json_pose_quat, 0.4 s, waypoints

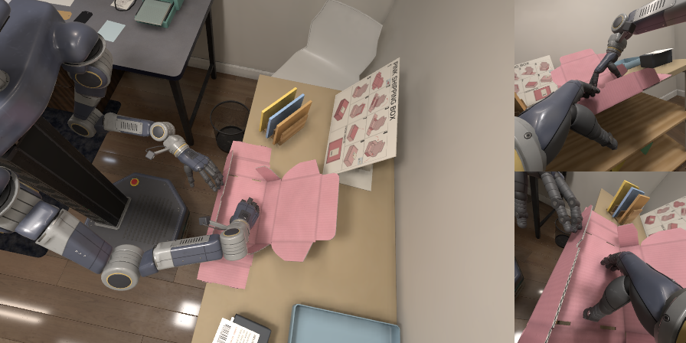R 565 -41 796, -11 6 -99, 21 98 4, 96, tips 16 -10 122, 21 106 124, 4 107 125, -13 107 122, -28 104 102. L 419 40 813, 41 -51 -76, -83 14 -54, 96, tips 15 12 123, 21 -106 124, 4 -107 125, -12 -110 120, -28 -104 102. Base. Camera 612 -302 1753, -2 42 -91, 98 19 7
{"right": {"position": [0.565, -0.041, 0.796], "rotation": [0.058, -0.103, -0.993, -0.025], "gripper": 0.096, "thumb": [0.016, -0.010, 0.122], "index": [0.021, 0.106, 0.124], "middle": [0.004, 0.107, 0.125], "ring": [-0.013, 0.107, 0.122], "little": [-0.028, 0.104, 0.102]}, "left": {"position": [0.419, 0.040, 0.813], "rotation": [0.013, -0.558, 0.754, -0.346], "gripper": 0.096, "thumb": [0.015, 0.012, 0.123], "index": [0.021, -0.106, 0.124], "middle": [0.004, -0.107, 0.125], "ring": [-0.012, -0.110, 0.120], "little": [-0.028, -0.104, 0.102]}, "base": [0.000, 0.000, 0.000]}

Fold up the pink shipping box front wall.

{"right": {"position": [0.561, -0.043, 0.780], "rotation": [0.069, -0.099, -0.993, -0.013], "gripper": 0.086, "thumb": [0.010, -0.007, 0.122], "middle": [0.005, 0.101, 0.128]}, "left": {"position": [0.376, 0.039, 0.794], "rotation": [0.034, -0.543, 0.752, -0.371], "thumb": [0.016, 0.011, 0.123], "index": [0.022, -0.106, 0.124], "ring": [-0.013, -0.109, 0.121]}}
